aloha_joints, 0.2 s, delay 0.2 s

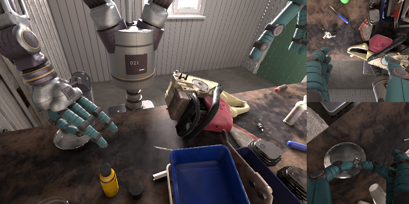R joints 25 40 3 108 -8 20 -73, 657 -331 59, 18 25 -95, 54 78 30, 27, tips 0 -31 208, 37 132 229, 0 24 210, -37 132 229. L joints 1 30 -15 80 -13 67 81, 727 422 365, 0 0 -100, 0 -100 0, 202, tips 0 119 232, 37 -117 234, 0 -117 234, -37 -117 234. Torso joints 225. Camera 1110 -194 533, -75 26 -61, 30 95 4
[0.018, 0.525, -0.262, 1.391, -0.228, 1.162, 1.413, 1.00, 0.000, 0.119, 0.232, 0.037, -0.117, 0.234, 0.000, -0.117, 0.234, -0.037, -0.117, 0.234, 0.444, 0.696, 0.053, 1.892, -0.139, 0.352, -1.278, 0.13, 0.000, -0.031, 0.208, 0.037, 0.132, 0.229, 0.000, 0.024, 0.210, -0.037, 0.132, 0.229, 0.225]

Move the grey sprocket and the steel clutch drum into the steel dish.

[0.018, 0.525, -0.262, 1.391, -0.228, 1.163, 1.413, 1.00, 0.000, 0.120, 0.232, 0.037, -0.117, 0.234, 0.000, -0.117, 0.234, -0.037, -0.117, 0.234, 0.466, 0.740, 0.060, 1.884, -0.145, 0.309, -1.291, 0.06, 0.000, -0.028, 0.207, 0.037, 0.131, 0.229, 0.000, 0.019, 0.208, -0.037, 0.131, 0.229, 0.225]
